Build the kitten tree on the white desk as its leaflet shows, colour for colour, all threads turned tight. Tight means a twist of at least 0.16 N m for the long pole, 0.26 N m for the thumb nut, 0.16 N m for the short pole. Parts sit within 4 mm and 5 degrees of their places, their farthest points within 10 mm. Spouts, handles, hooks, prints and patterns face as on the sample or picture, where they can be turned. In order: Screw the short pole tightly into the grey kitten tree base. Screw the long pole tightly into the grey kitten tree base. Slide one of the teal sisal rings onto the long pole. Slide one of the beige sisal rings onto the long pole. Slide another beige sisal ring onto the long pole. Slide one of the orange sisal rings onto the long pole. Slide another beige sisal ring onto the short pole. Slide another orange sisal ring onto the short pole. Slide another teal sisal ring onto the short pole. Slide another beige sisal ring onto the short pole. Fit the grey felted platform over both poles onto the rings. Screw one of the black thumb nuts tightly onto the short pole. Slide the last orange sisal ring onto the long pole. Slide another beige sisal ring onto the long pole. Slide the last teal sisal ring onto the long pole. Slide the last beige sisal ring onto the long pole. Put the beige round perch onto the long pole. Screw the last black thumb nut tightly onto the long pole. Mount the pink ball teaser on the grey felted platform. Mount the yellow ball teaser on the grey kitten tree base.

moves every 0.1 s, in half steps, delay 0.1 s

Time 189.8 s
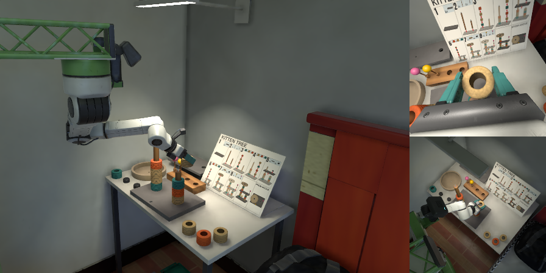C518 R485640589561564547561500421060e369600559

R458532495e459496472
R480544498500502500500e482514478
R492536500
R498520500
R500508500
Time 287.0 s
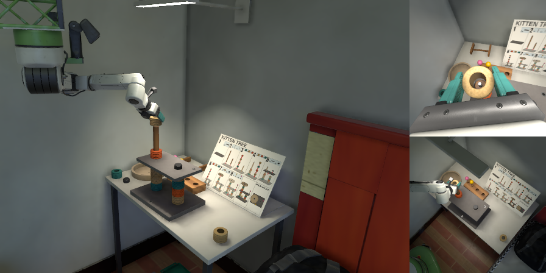C518 R444600623531564570591500459060e344555598

R500526500
R498534498
R498554500
R500574500
R500590500
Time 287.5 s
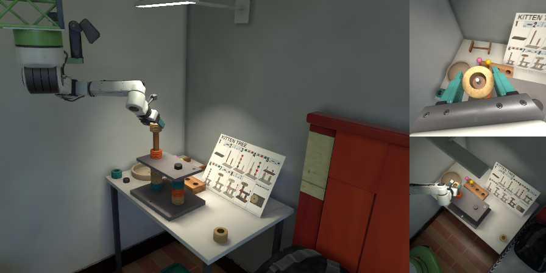C518 R444611623531564570591500459060e344560597

R500592498
R500582500
R500566500
R498546500
R498528500
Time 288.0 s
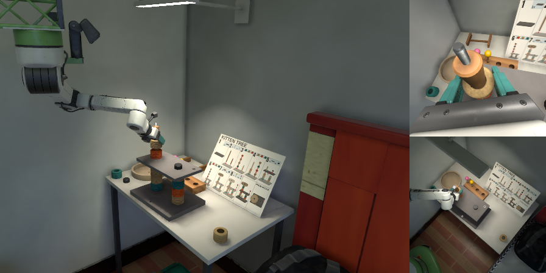C518 R444632623531564570591500459060e345572593

R500512500
hold
hold
R500500500500500500522
hold
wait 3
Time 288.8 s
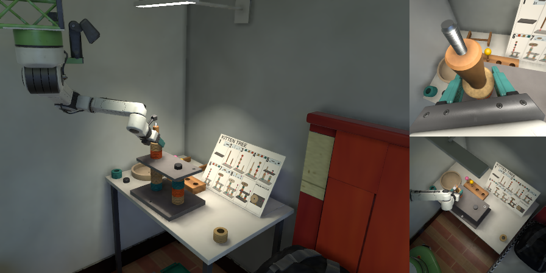C518 R444634623531564570591500459060e345574593

hold
hold
hold
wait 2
R491492477
R477482456500498500500
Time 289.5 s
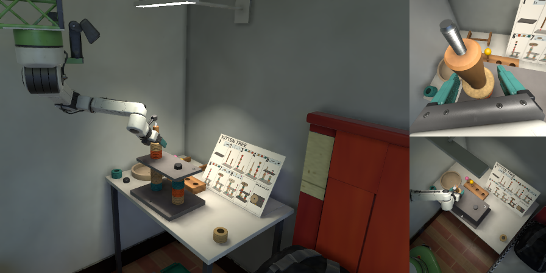C518 R444634623531564570591500459082e346574593

R454470441500496500500
R432464446500494500500e444496485
R412468481500488500500
R401482523498482500500
R402506554500478500500
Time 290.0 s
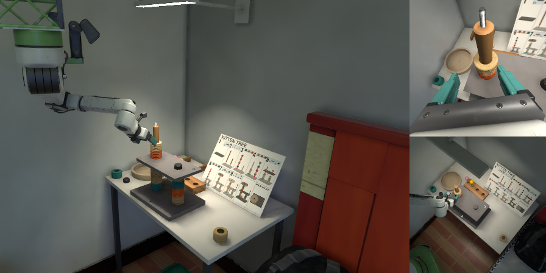C518 R428627613527564572594500465082e330571589

R412530566500476500500
R431554573500478500500e469516475
R447570574500480500500e488528479
R455580572500480500500e502534484
R454584568500480500500e507536485
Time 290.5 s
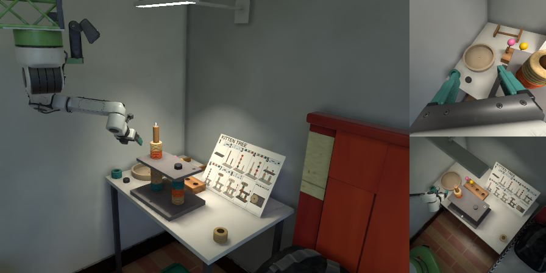C518 R410637629514564575598499482082e322573583

R451584563500480500500e510538484
R448582560500482500500e512536484
R444582557500482500500e513534487
R440582556500482500500e517534487
R441584554500482500500e523536489
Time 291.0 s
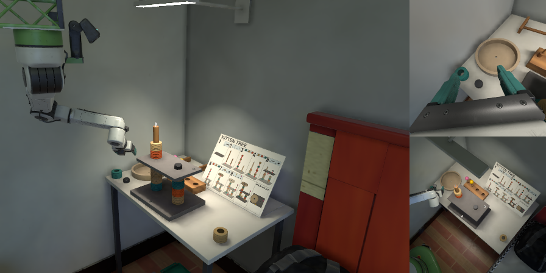C518 R396659646500564577600500500082e324582580

R439582554500482500500e531536490
R439582552500482500500
R442576549500482500500
R453562537500486500500
R468542526500490500500
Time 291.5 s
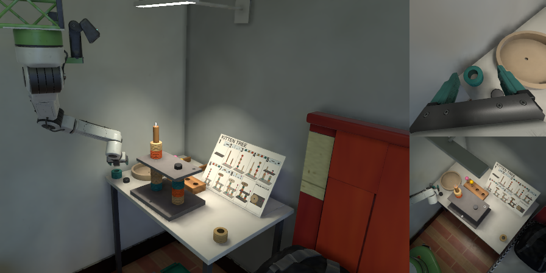C518 R380681660488564576599500516082e333591577

R482520515
hold
hold
hold
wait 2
R501514506
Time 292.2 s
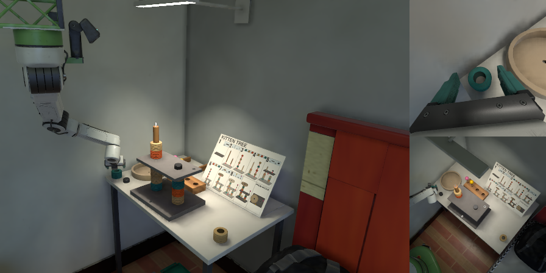C518 R376687663484564575598500521082e337593577

R499528514
R498538516
R497538516500500500471
R497536514
R497530512
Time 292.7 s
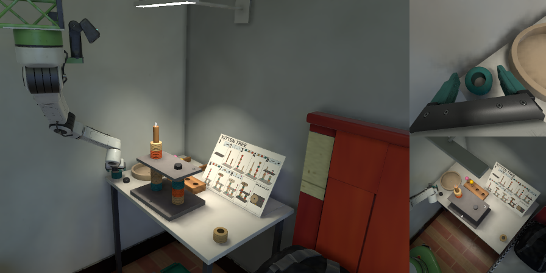C518 R375694666484564575598500521082e345596578

R499518506
R500506502
hold
hold
hold
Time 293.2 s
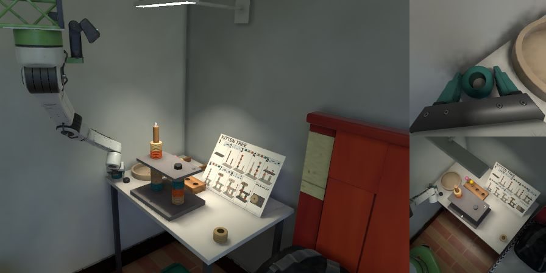C518 R375698668484564575598500521062e351598578

hold
R500476500
R502450498500500500491
R510424494500502500500
R520412482500504500500
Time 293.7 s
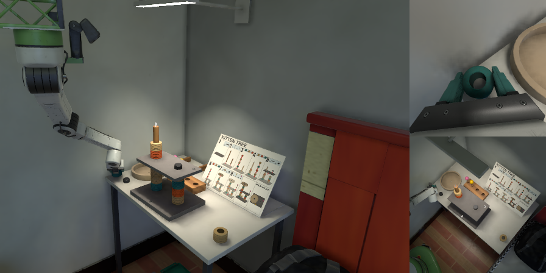C518 R375693668484564575598500521060e346596579

R536410467500508500500
R550416458500510500500
R557418453500512500500
R557418453500512500500
R557416453500512500500
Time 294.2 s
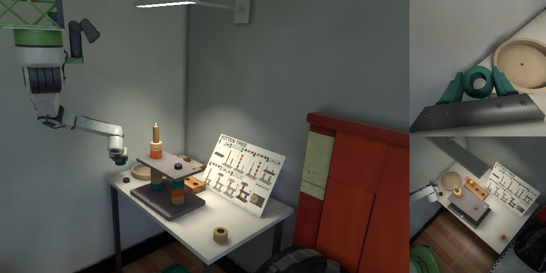C518 R385671660490564576599500514060e330587580

R557416453500512500500
R557414457500512500500
R556414459500514500500
R556414459500514500500
R554412461500512500500
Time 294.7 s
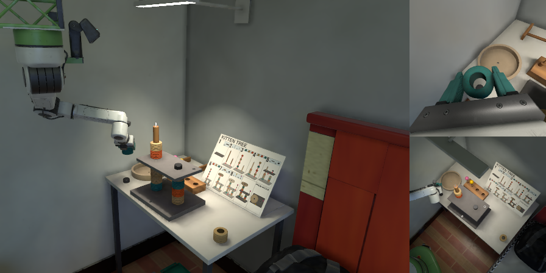C518 R400649648498564576600500502060e326577583

R553410465500512500500
R551408466500512500500e510464521
R549406466500512500500
R548406470500512500500
R547406472500512500500
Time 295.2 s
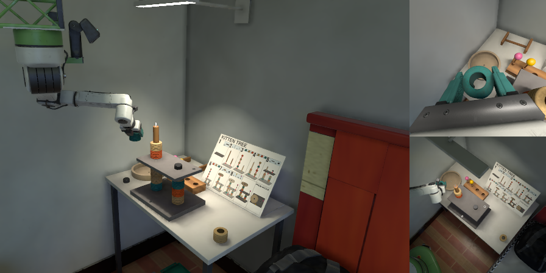C518 R413625638507565576600500491060e328567589

R550408470500512500500
R554410469500514500500
R560414468500514500500
R569422466502514500500
R576440464502514500500
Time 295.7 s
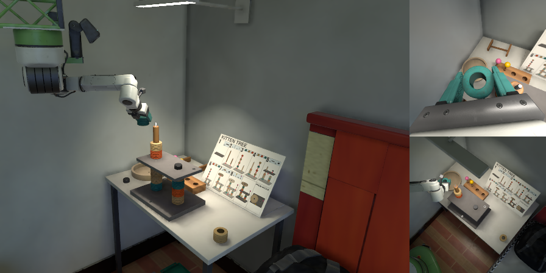C518 R427601630516565574598500479060e335555596

R573480465500512500500
R559516472500508498500
R536536485
R513536495500502500500
R502522498
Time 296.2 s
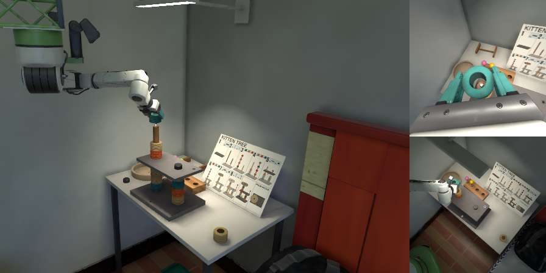C518 R443598623522564573596500471060e349554600

hold
hold
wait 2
R500506500
R498516502
R498524502
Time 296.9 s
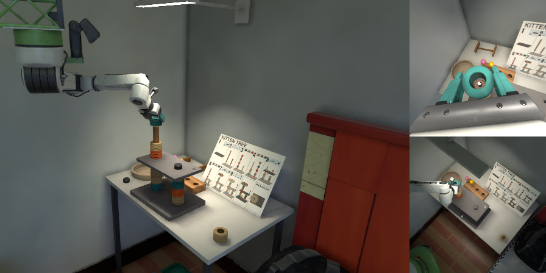C518 R444601623523564573595500470060e349556599

R500534500
R500556500
R500572500
R498572500
R500560500
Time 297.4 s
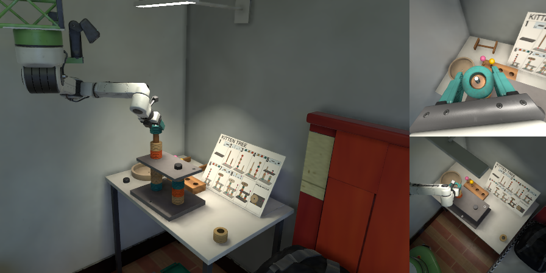C518 R444613623523564573595500470060e349562598

R500544498
R500528500
hold
R498502500
hold
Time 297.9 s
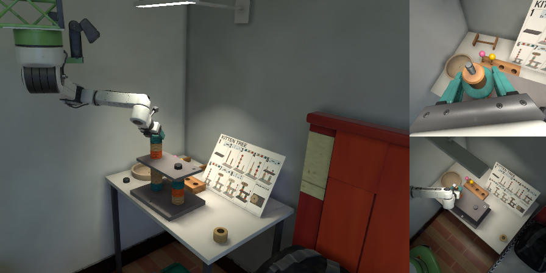C518 R443624623523564573595500470060e350567596

hold
hold
R500498500500500500522
hold
hold
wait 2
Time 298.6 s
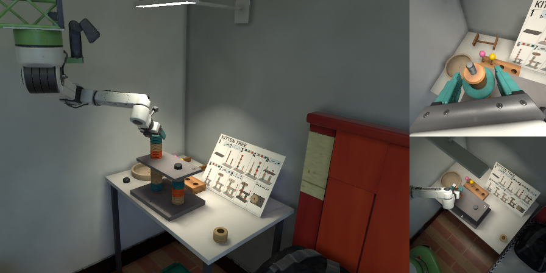C518 R443624623523564573595500470076e350567596

hold
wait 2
R495492478
R488486454e493508496
R488484426500502500500
R500490410500506500500
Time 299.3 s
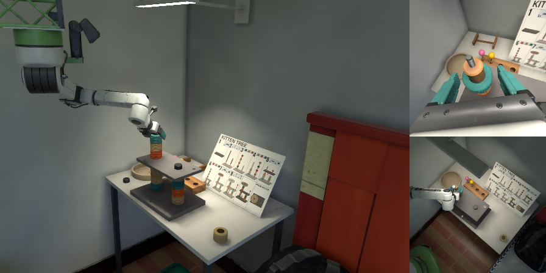C518 R442622618523564573595500470082e349568596

R528510410500514500500
R557532418500520500500
R573542422500522500500
R577540423500524500500
R577536423500524500500e571532485
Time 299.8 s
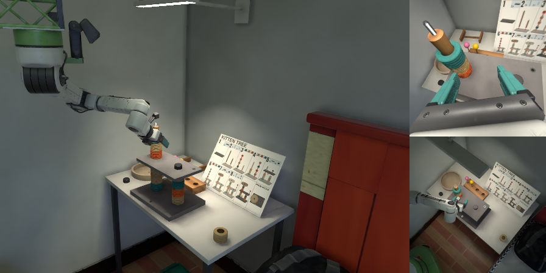C518 R452626596532564569591500458082e360573595

R577532421500524500500e570532481
R577530419500524500500
R577526419500526500500
R577528419500526500500
R577528419500524500500
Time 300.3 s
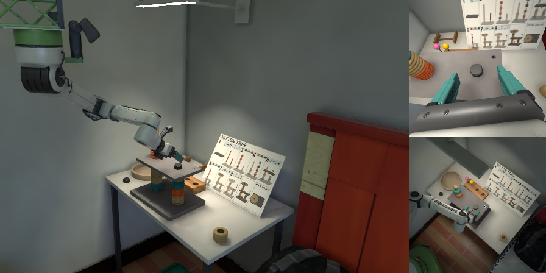C518 R472635576547564561579500439082e379580590

R575534420500524500500
R573540422498526498500
R570548425498526498500
R569554429500526500500e552526458
R567562431500526500500
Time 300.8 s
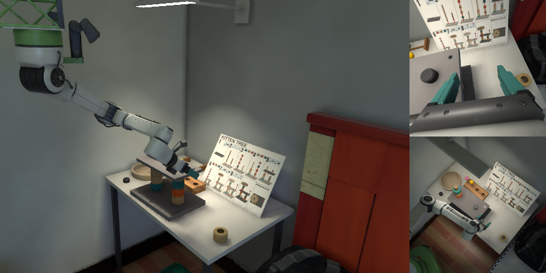C518 R494646553560564547562500421082e400587579

R564566434500526500500
R561572438498526500500
R558576441498524500500
R556580443500524500500
R553582446500524500500
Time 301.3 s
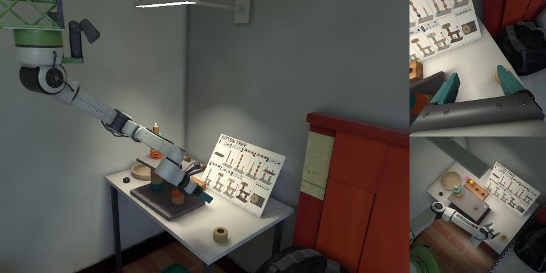C518 R509663538568565534545500411082e410592569

R551582448498524500500
R547578453498524498500
R537564463500520498500
R526544475500512500500
R513520488500506500500
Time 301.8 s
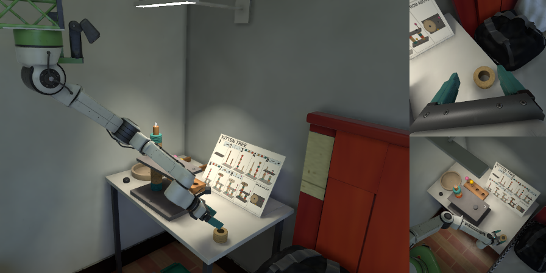C518 R522684525574564520525500403082e422596552

R505506495
hold
hold
hold
R505512503
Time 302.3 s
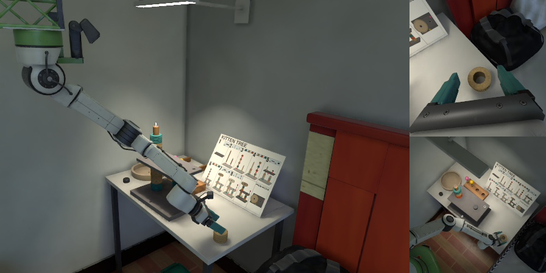C518 R523687523575564518523500403082e424597548

R512528503
R516538503
R516538502500500500470
R516536503
R512530503
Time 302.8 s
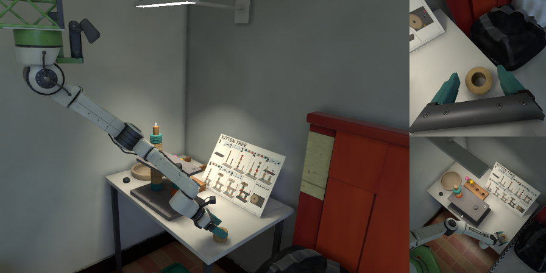C518 R527694524575564518523500403082e427598540

R506516501
R502504500
hold
hold
hold
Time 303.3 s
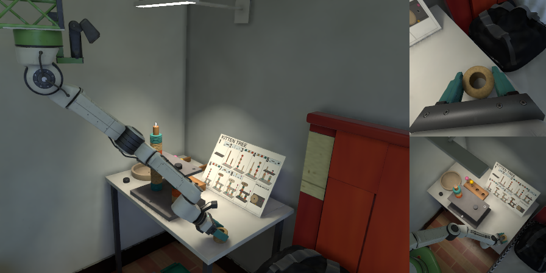C518 R528698524575564517523500403060e429599533

R500476500500500500491
R500450502
R491424514500496500500
R475412527500492500500
R461410547500486500500
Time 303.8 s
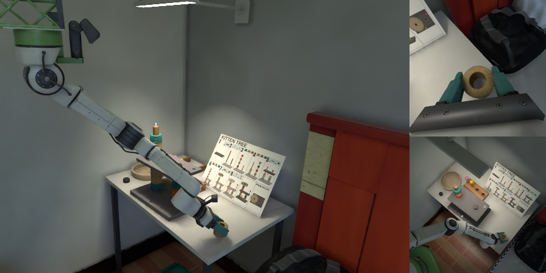C518 R527686526574564519525500403060e425595550

R450418561500482500500
R446424568500480500500
R446424570500480500500
R446424570500478500500
R445426572500478500500
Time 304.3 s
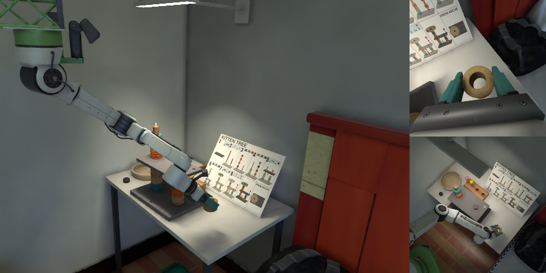C518 R515667540571564529538500408060e413591567

R445426572500478500500
R445426572500478500500
R445426572500478500500
R445426572500478500500
R447426574500480500500
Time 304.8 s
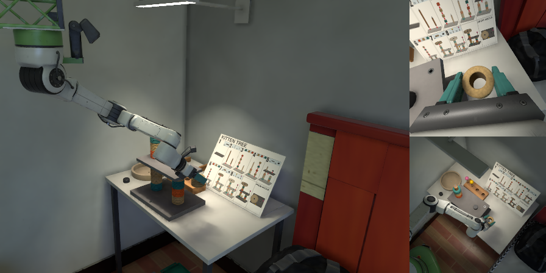C518 R499646561563564543557500418060e396581584

R447426574500480500500
R447428574500478500500
R445428574500478500500
R445428574500478500500
R445428574500478500500
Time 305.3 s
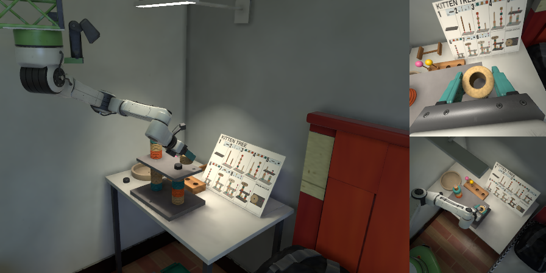C518 R484627580554565554571500430060e382571594

R445430572502478500500
R443430573502480500500
R441430573500480500500
R441432573500478500500
R439436572500478500500e444468510
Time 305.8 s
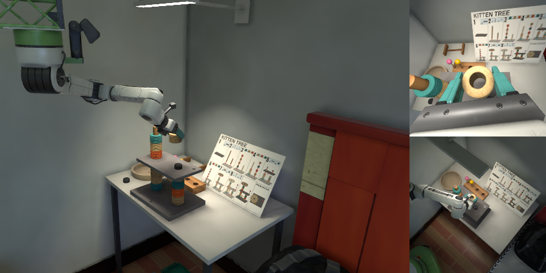C518 R469609599543565563583500444060e368559599

R435438572500478500500
R429442572500478500500
R427452570500480500500
R429478560502482500500
R436506547502484500500
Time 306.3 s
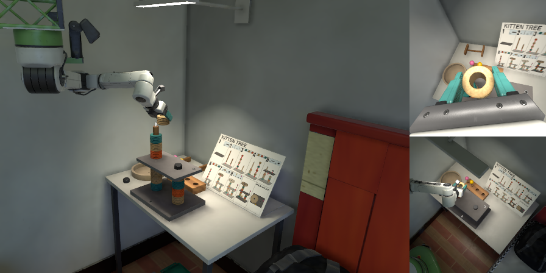C518 R453595616531565570591500459060e355553601

R461526528
R485534513
R498524502
hold
hold
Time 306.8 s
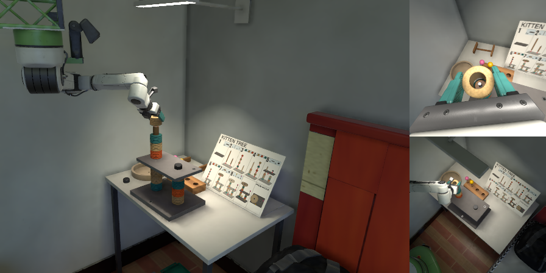C518 R444600623526564572594500466060e347555599

hold
R500506500
R500514500
R500522500
R500528500
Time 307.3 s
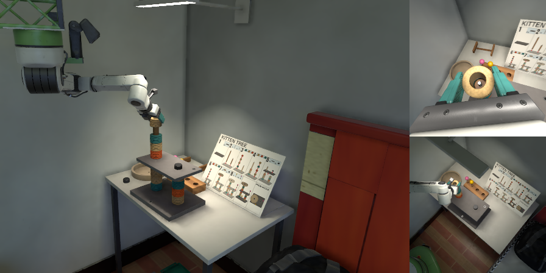C518 R444602623526564572594500466060e347556599

R500538498
R500544498
R500536500
R500524500
R498512500
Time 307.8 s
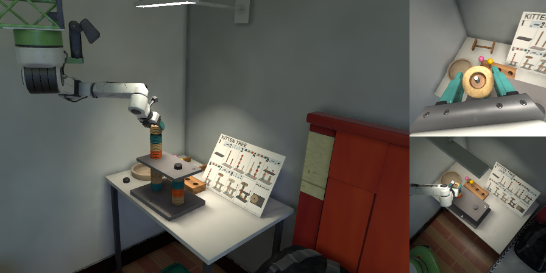C518 R444612623526564572594500466060e348561597

hold
hold
hold
R500498500500500500522
hold
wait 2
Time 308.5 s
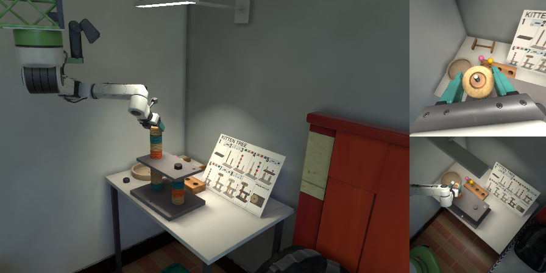C518 R444613623526564572594500466064e347562597

R500500498
hold
hold
hold
R492492482
R486484462498498500460
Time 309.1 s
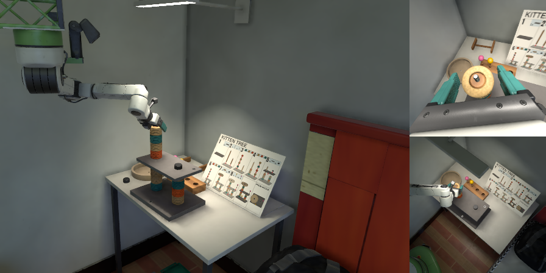C518 R444613622526564572594500466082e347562597

R484472441493500503500
R488464434487502505500
R499462449477504509500
R512464472471506512500
R523466489466506513500
